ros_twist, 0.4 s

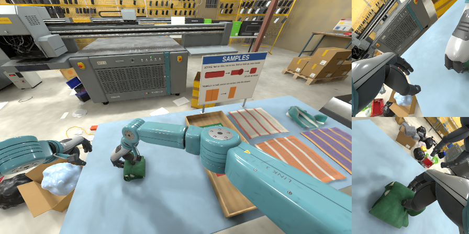R 401 220 864, 1 -12 -99, -11 99 -13, 30, tips 15 25 124, 21 69 125, 4 70 125. L 398 372 939, 0 0 -100, -98 -22 0, 45, tips 15 -17 124, 21 -76 125, 4 -77 125. Base. Head 0 42. Camera 147 0 1384, 74 0 -67, 0 -100 0

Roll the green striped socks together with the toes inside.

right_twist: {linear: {x: -0.001, y: 0.008, z: 0.000}, angular: {x: 0.00, y: 0.00, z: 0.00}}
right_gripper: {position: 0.013}
right_thumb: {thumb_x: 0.003, thumb_y: 0.044, thumb_z: -0.010}
right_index: {index_x: 0.000, index_y: -0.015, index_z: -0.004}
right_middle: {middle_x: 0.000, middle_y: -0.008, middle_z: -0.005}
left_twist: {linear: {x: 0.000, y: 0.000, z: 0.000}, angular: {x: 0.00, y: 0.00, z: 0.00}}
left_gripper: {position: 0.045}
left_thumb: {thumb_x: 0.000, thumb_y: 0.000, thumb_z: 0.000}
left_index: {index_x: 0.000, index_y: 0.000, index_z: 0.000}
left_middle: {middle_x: 0.000, middle_y: 0.000, middle_z: 0.000}
cmd_vel: {linear: {x: 0.000, y: 0.000}, angular: {z: 0.000}}
head: {pan: 0.00, tilt: 0.00}
